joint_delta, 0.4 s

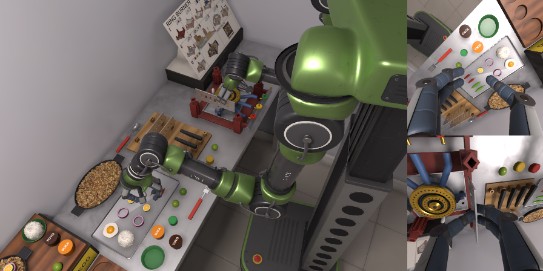R joints -10 -19 128 -34 -100 -73, 396 -217 1017, 35 13 -93, 12 98 18, 0, tips 0 -6 143, 12 6 146, -12 7 146. L joints 4 2 119 -19 -85 -155, 502 284 1073, 0 0 -100, 84 55 0, 39, tips 0 28 145, 12 -28 146, -12 -27 147. Torso joints 786. Base. Camera 102 650 2011, 25 -54 -80, -95 -31 -9

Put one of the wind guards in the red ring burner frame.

R496489481505523528500t500531478i500472482m500470481 Lt500500500i500500500m500500500 B500500500
